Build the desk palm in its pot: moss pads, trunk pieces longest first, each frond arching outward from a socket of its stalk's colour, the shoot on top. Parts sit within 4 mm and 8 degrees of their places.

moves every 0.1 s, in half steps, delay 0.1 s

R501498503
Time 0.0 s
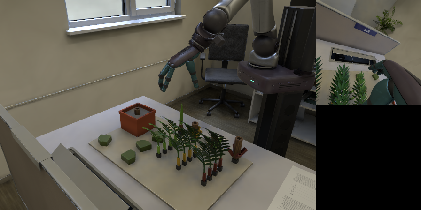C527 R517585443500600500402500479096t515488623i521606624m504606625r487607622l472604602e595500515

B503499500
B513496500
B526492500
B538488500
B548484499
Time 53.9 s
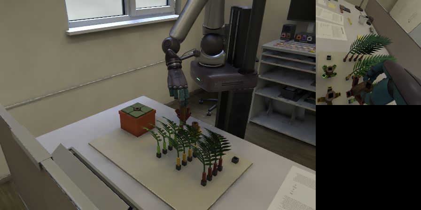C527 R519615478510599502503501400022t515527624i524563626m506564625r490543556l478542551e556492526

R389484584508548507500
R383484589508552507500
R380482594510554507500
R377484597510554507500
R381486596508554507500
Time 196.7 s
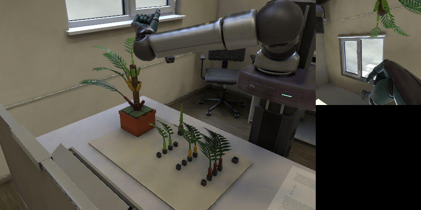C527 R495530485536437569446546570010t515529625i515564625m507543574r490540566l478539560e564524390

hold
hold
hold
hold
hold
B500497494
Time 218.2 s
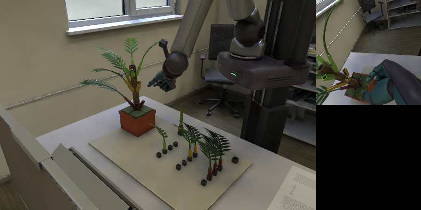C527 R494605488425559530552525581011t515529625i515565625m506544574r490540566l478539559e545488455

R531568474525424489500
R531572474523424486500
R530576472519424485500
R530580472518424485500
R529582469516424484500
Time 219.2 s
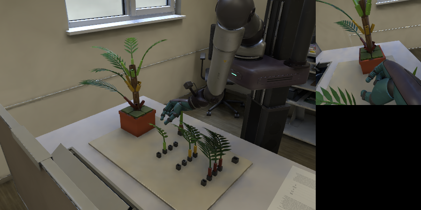C527 R506640471443575467449499586011t515529625i515565625m506544574r490540566l478539559e550530424

R512564470506460489500
R507546477504474493500
R504528487503484497500e494524498
R502516492503490499500e496516501
Re495508503
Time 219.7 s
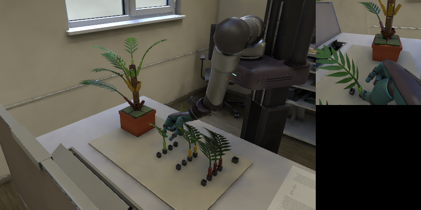C527 R509652465457580458430500571011t515529625i515565625m506544574r490540566l478539559e549540422

R500502500
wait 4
R501498504
hold
hold
hold
R492514498499500497500
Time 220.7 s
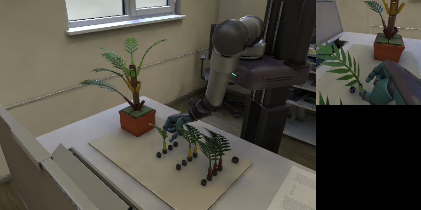C527 R509653465458580458429500570011t515529625i515565625m506544574r490540566l478539559e549540423

R486526491499498497500
R481536488
R483536486
R488524490
hold
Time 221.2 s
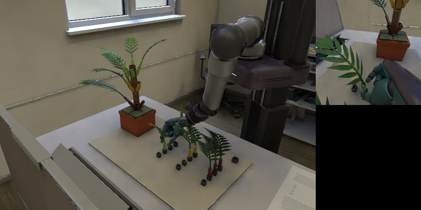C527 R505659463459580457428501570011t515529625i515565625m506544574r490540566l478539559e548544423

hold
Rt500505500i500495500
R501500503
Rt500505500i501495500
Rt500505500i501494500
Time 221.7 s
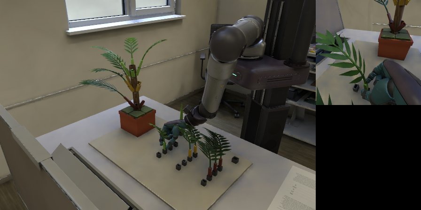C527 R505660462459580457428501570005t515533625i515561626m506544574r490540566l478539559e548545423

Rt500505500i501495500
Rt500501500i500498500
Rt500505498i500495498m500500499r500500499
Rt500510496i501491496m500500497r500500497l501500498
Rt501513495i502488495
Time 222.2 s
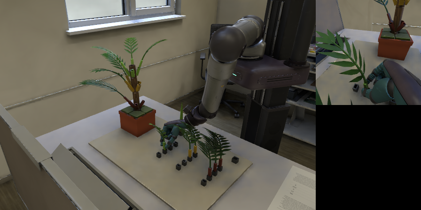C527 R505660462459580457428501570002t515534625i516558626m506544574r490540566l478539559e548545423

Rm500500497r500500497l501501497
Ri502488496m500500497r500500497
Rm500500497l500500498
Rm500500497r500500497l500500498
hold
Rm500500497r499500497l500501498
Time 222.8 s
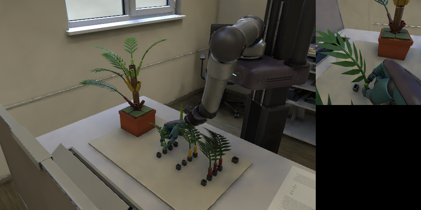C527 R505660462459580457428501570000t515536624i516558625m506544568r491540560l479540554e548545423

R501490503
R501474503m500500497r500501498l500501498
R499458502
R499450502m500500497r500501499l500501498
R499448504496506501500
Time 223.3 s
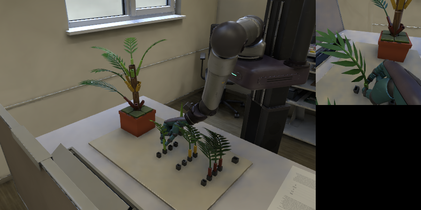C527 R505654462459580457428501570000t515536624i516558625m506544565r490541557l478541552e548539423

R498446506491514503500m500501498r499501499
R493444508483530507500
R491444514475546511500
R488446517466560514500r500502499
R488450519462566515500
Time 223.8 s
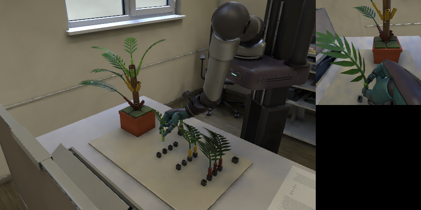C527 R503643464445572458446508584001t515536624i516558625m506545563r490542556l478542551e548527426

R485452520459570516500
R486456519459572516500e482440536
R484458518458572518500
R484460516457572518500
R484460516457570518500
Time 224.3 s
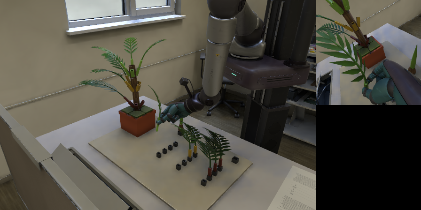C527 R499633468421555473487529595001t515536624i516558625m506545563r490543556l478542551e545516431

R484458516457570518500
R484458516457570518500
R482458515457570518500
R482458517457570518500
R480458517457570518500
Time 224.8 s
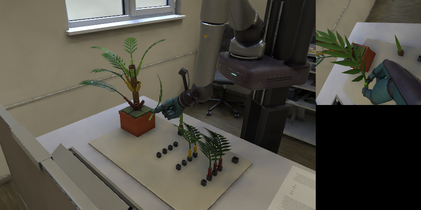C527 R494623472408538506531561573001t515536624i516558625m506545563r490543556l478542551e542501444

R480456517457570518500
R478456516456570520500
R478456516456570520500
R477454518456570520500
R477454518457568518500
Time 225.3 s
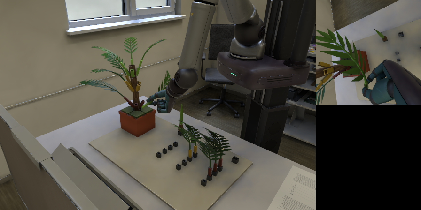C527 R490614477416534542547583528001t515536624i516558625m506545563r490543556l478542551e540490457

R477454518457568518500
R476454517457570518500
R475452519457570518500
R475452519457570518500
R474452521457570518500
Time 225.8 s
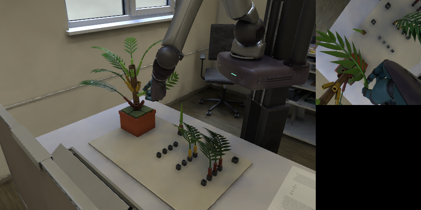C527 R485605481440542568537590477001t515536624i516558625m506545563r490543556l478542551e541481472

R474454521457570518500
R474454521457570518500
R476456524457570516500
R476454524457570516500
R475456526457570516500t502511497
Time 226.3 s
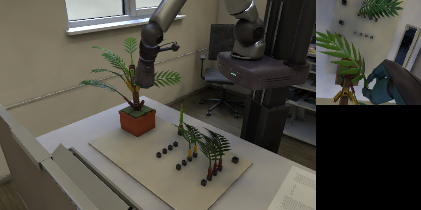C527 R481597485468558575508580441001t515536624i516558625m506545563r490543556l478542551e543476483

R474456528457570516500
R476458530455570515500
R476458530455570515500
R475458532456570513500
R474460534456570513500
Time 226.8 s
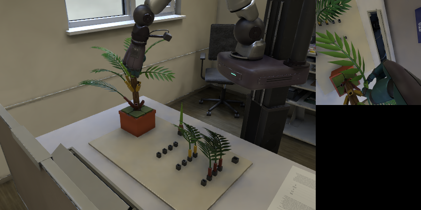C527 R477588491500581559460554426001t515536624i516558625m506545563r490543556l478542551e549471496

R476462534456570513500
R478464535454570513500
R480466538454570513500
R480468538455570511500
R482472536455570511500
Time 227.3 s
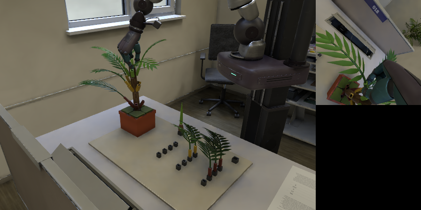C527 R472582496513595529424529441001t515536624i516558625m506545563r490543556l478542551e553469504

R484478537453570510500
R487484536451568509500
R489490534451566508500
R495496530456560507500
R497502522463552505500
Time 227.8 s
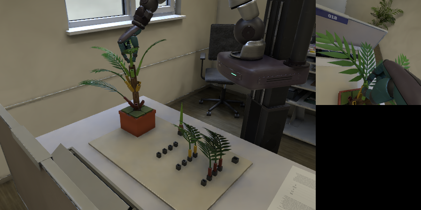C527 R469578502512599488403509479001t515536624i516558625m506545563r490543556l478542551e556468512

R501504515472538504500
R503504509480524502500
R503504505487514502500
hold
R502500501
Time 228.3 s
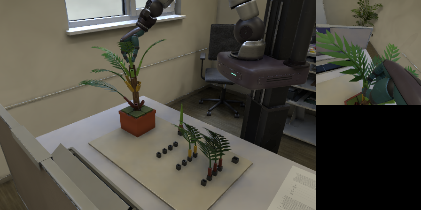C527 R468579504504595468400505501001t515536624i516558625m506545563r490543556l478542551e558469518

R503498499500500500500
hold
hold
hold
R502502501500498500500
R503506499501494498500
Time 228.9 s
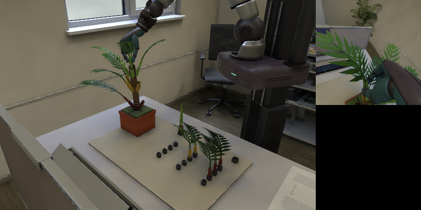C527 R468579503504595468400505502001t515536624i516558625m506545563r490543556l478542551e558469518

R503508499501492498500
R503508499501492498500
R502508501
R503510503
R503512505
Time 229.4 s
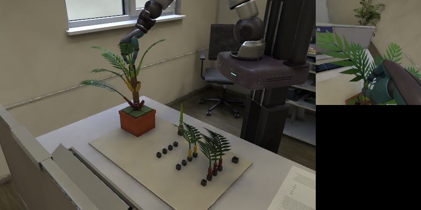C527 R468581503507595469400506497001t515536624i516558625m506545563r490543556l478542551e556470520

R504512506
R504512506
R504510506
R503510505
R503510505
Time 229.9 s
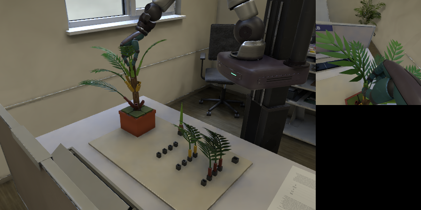C527 R468583504507595468400506497001t515536624i516558625m506545563r490543556l478542551e555471522

R503512505
R504512506
R504512506
R504510506
R503506505
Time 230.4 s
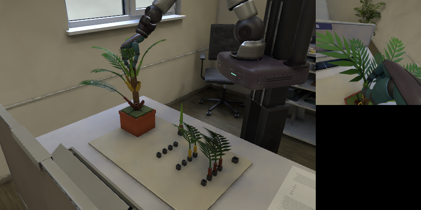C527 R469586505507595468400506497001t515536624i516558625m506545563r490543556l478542551e553473524

hold
hold
hold
hold
hold
R504498499
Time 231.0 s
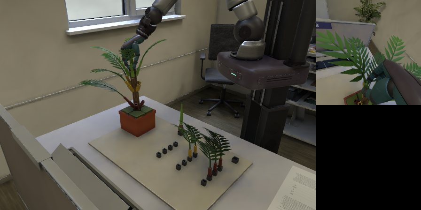C527 R469587506507595468400506497001t515536624i516558625m506545563r490543556l478542551e553473525

hold
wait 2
Rt501509497i501491497
Rt500503499i500497499
Rt500499500i500501500
Rt500497500i500503500
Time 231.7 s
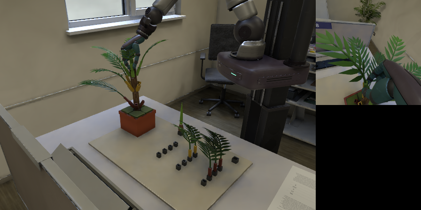C527 R469587506507595468400506497002t515535624i516558625m506545563r490543556l478542551e553473525

Rt500495500i499505500
Rt500494500i499506500m500498504r500498503l500498504
Rt500496500m500499504r500499503l500499503
Ri500502500m500500506r500498506l501498506
R502496501m500500503r500499503l501500503
